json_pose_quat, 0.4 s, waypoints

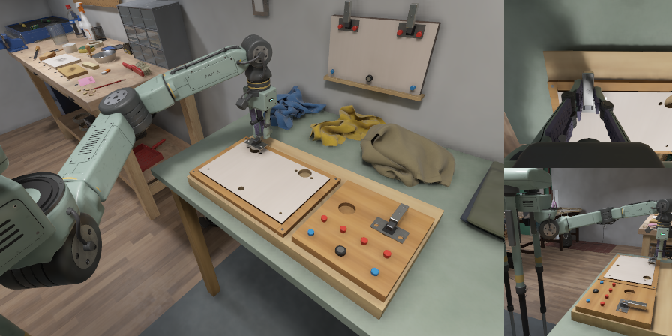R 825 -65 99, 0 1 -100, -27 -96 -1, 17. Base. Camera 147 -447 571, 66 43 -62, 47 -87 -10
{"arm": {"position": [0.825, -0.065, 0.099], "rotation": [0.004, -0.990, 0.138, 0.000], "gripper": 0.017}, "base": [0.000, 0.000, 0.000]}

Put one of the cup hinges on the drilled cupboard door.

{"arm": {"position": [0.821, -0.063, 0.085], "rotation": [0.003, -0.990, 0.138, 0.002], "gripper": 0.009}}
